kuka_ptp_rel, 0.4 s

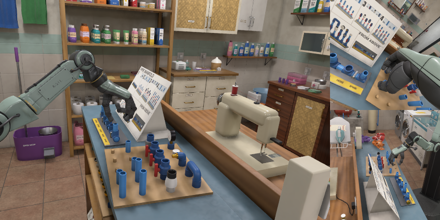R joints 12 8 116 -17 -87 25, 586 -148 140, 5 0 -100, 76 -65 4, 40, tips 19 26 148, 31 85 150, 8 85 149, -13 48 79. Torso joints 754. Camera -170 -747 500, 84 44 -32, 48 -88 6

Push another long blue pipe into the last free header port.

PTP_REL {A1 12.73, A2 -3.71, A3 4.22, A4 6.73, A5 1.25, A6 -9.59}
GRIP(40.1)
